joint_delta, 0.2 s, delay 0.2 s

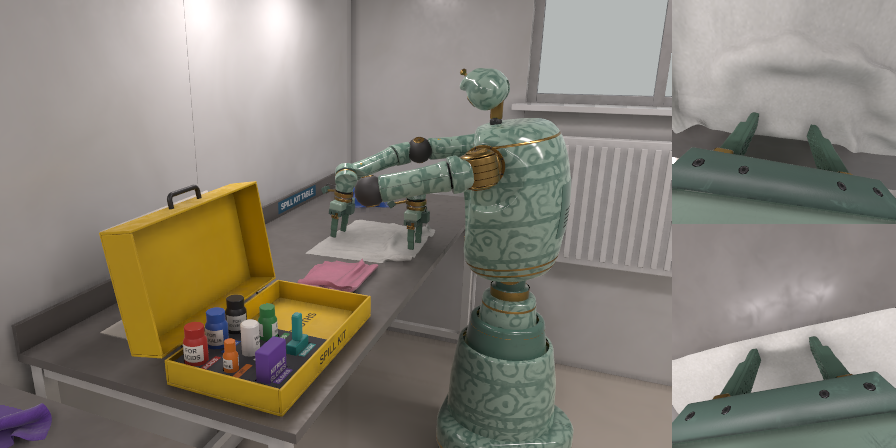R joints 97 -13 -115 38 -102 80 -149, 609 48 19, 15 0 -99, -3 -100 -1, 69. L joints 87 23 -100 127 105 -104 138, 318 56 18, 0 0 -100, -1 -100 0, 68. Torso joints 288. Base. Camera -252 1864 667, 41 -86 -30, -90 -43 -1

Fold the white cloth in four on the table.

R497499499498499497501500 L495500498498493501498500 B500500500
